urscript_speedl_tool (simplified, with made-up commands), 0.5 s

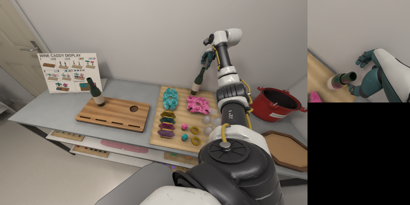R 364 354 682, 0 100 -1, 1 1 100, 56, tips 15 11 124, 24 82 125, 6 83 126, -10 40 66, -21 39 59. Base. Head -35 45. Camera 622, 2 74 67, 100 -3 0

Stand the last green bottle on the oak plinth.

speedl(in_tool([0.001, 0.000, 0.077, -0.02, 0.00, 0.00]), a=5)
rq_move(107)
set_thumb([0.000, 0.000, 0.000])
set_index([0.000, 0.000, 0.000])
set_middle([0.000, 0.000, 0.000])
set_ring([0.000, 0.000, 0.000])
set_little([0.000, 0.000, 0.000])
set_base([0.000, 0.000, 0.000])
set_head([0.00, 0.00])
